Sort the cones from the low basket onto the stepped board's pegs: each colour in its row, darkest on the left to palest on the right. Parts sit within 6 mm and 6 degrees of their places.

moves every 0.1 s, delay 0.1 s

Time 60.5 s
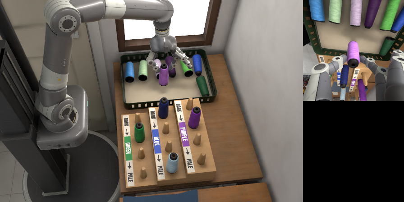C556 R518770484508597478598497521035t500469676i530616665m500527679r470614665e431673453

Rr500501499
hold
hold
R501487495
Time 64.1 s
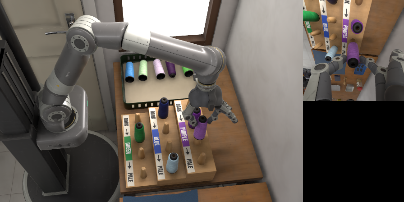C556 R551751400506599486598497521034t500469676i530613667m500526679r470611667e451678435

R500528499501500500500i500502498r500495503e504503504
R499521501
R500514501
R500507500i500505496r500498501
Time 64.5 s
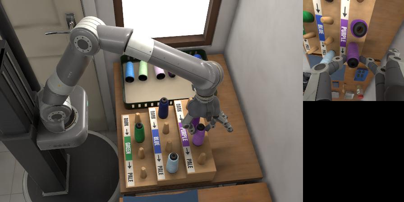C556 R551764400506599488598497521034t500469676i530607671m500526678r470605672e454680436

hold
R499501500
hold
Rt500504499i500505497m500494498
R500500500t500501500i500502499m500498500
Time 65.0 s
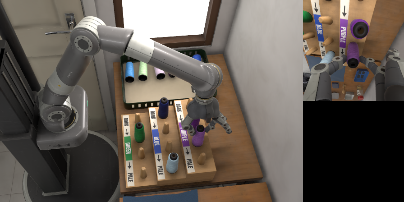C556 R551765400506599488598497522034t500469676i530607671m500526678r470603672e454679436

R500498500t500499500i500501500m500501500
R500487500t500497500m500502500
R500474503t500496500i500499501m500503500
R502468517501501499500t500495500m500504500
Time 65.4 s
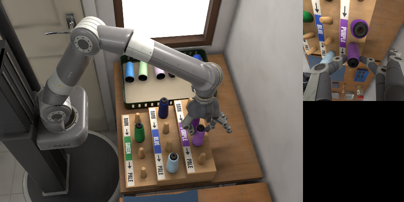C556 R551761400506599488598497522037t500467676i530607671m500528679r470603672e453679436

R504471533502501499500t500489500i500509494m500513500r500510493
R506480547502500498500m500513500r500515490
R507490554502500498500i500509493r500516489
R508496558503500498500i500509493r500511492
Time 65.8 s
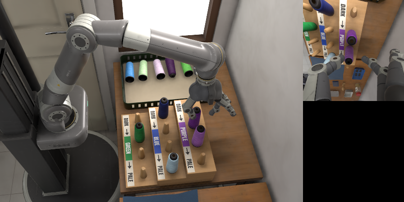C556 R553751413508599490598494521055t500460676i530612667m500538679r470610668e450678438

R508500559503500498500i500509492r500508494
R507504557503501497500i500508493r500505496
R507509556504501497500r500503497
R507517553504500497500i500505496r500501499
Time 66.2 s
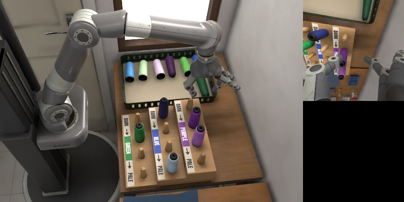C556 R557751442512599494598489519063t500456676i530620661m500542679r470624658e450679446

R507527549503500497500r500503497
R506538543503500497500r500503497e504506517
R505545536504500497500r500504496e504507516
R504548529504500497500r500504496
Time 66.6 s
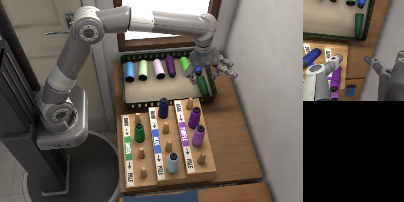C556 R560762461515599498597485518063t500456676i530624658m500542679r470622660e452681451

R503548524503500497500r500503497
R502542519502500497500
R502533514502500497500
R501521508r500503497
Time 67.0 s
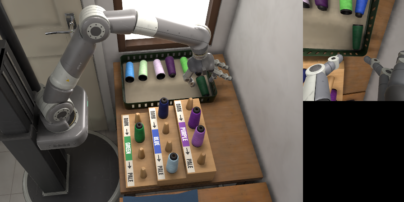C556 R562784474519598502597481518063t500456676i530625657m500542679r470620661e456686458

R501511504
Rr500503497
Rr500503497
Rr500503497
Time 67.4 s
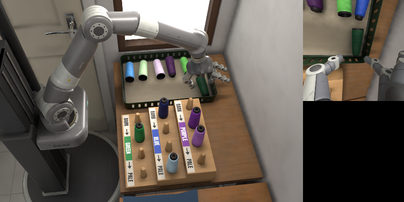C556 R562789476521598503596479517063t500456676i530625657m500542679r470618662e456686458

Rr500503497
R500502500r500503497
R502512500
R505522500501499500500r500505496
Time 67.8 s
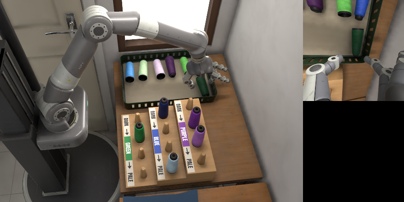C556 R562789476521598503596479517063t500456676i530625657m500542679r470616664e456687458

R506527501r500506495
R505526500
R502522500r500505496
R499518500r500505496
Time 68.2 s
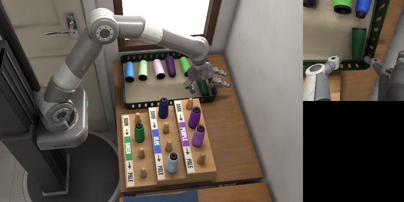C556 R564801476520598504596479518063t500456676i530625657m500542679r470619662e462691460

R494508499r500505496
R488499498r500503497
R481494496
R478494495m500498499r500502498
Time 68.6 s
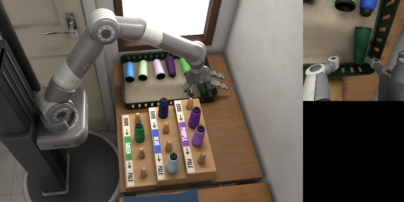C556 R562804476521598504596479518064t500456676i530625657m500543679r470623659e461690460

R489491497499500501500
R503488501499500503500
R513488503498500505500
R517490503498500506500
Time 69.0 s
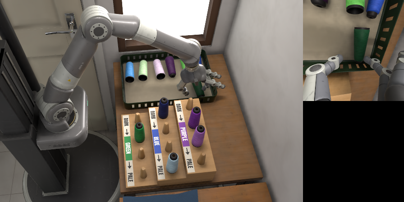C556 R558799475518598503597481518062t500456676i530625657m500541678r470625657e459688459

R514493503499500504500m500501501
R509497501499500502500
R503498500
R501499500
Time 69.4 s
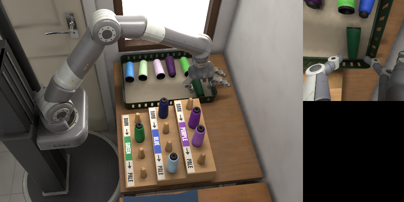C556 R563797476513599501597487518063t500456676i530625657m500542678r470625657e463692460

hold
hold
R501509500501499504500t500505500m500495500
R502517500501498508500m500494500
